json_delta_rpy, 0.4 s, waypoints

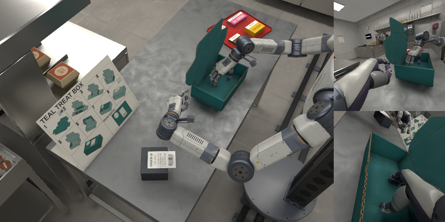R 522 -50 857, 1 1 -100, 52 86 1, 67, tips 15 6 124, 21 88 125, 4 88 125, -12 88 122, -27 91 109. L 576 236 938, -17 -66 -73, -61 65 -45, 0, tips 33 -78 94, 29 -110 121, 6 -40 64, -10 -37 59, -22 -38 54. Base. Camera 229 964 2010, 31 -50 -81, -85 -53 0

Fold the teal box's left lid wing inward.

{"right": {"position": {"x": -1.2, "y": -1.3, "z": -11.0}, "rotation": {"roll": -0.3, "pitch": 0.7, "yaw": 0.0}, "thumb": {"thumb_x": 0.7, "thumb_y": 2.2, "thumb_z": -0.1}, "middle": {"middle_x": -0.4, "middle_y": 3.3, "middle_z": 1.4}, "ring": {"ring_x": 0.1, "ring_y": -0.6, "ring_z": 0.0}, "little": {"little_x": -0.1, "little_y": 0.0, "little_z": 0.2}}, "left": {"position": {"x": 42.0, "y": -22.2, "z": -1.0}, "rotation": {"roll": -5.1, "pitch": 3.3, "yaw": -6.7}, "thumb": {"thumb_x": 0.0, "thumb_y": 0.1, "thumb_z": 0.4}, "middle": {"middle_x": 0.0, "middle_y": 0.0, "middle_z": -0.1}, "ring": {"ring_x": -0.1, "ring_y": -0.2, "ring_z": -0.2}, "little": {"little_x": 0.5, "little_y": -0.3, "little_z": 0.2}}, "base": {"forward": 0.1, "left": 0.0, "turn_left": 0.0}}
